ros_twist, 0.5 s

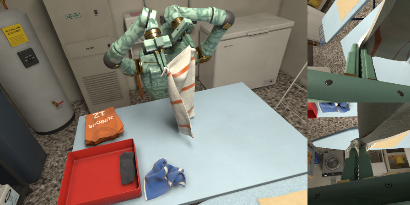R 610 -120 1229, 60 11 -79, -24 97 -5, 4. L 462 48 1235, 80 18 -57, -41 -52 -75, 3. Base. Camera 1304 -243 1584, -80 7 -60, 18 98 -12

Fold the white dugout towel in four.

right_twist: {linear: {x: 0.032, y: -0.027, z: -0.004}, angular: {x: 0.13, y: 0.24, z: -0.40}}
right_gripper: {position: 0.000}
left_twist: {linear: {x: 0.005, y: -0.041, z: 0.005}, angular: {x: -0.02, y: 0.00, z: 0.07}}
left_gripper: {position: 0.005}
cmd_vel: {linear: {x: 0.000, y: 0.000}, angular: {z: 0.000}}
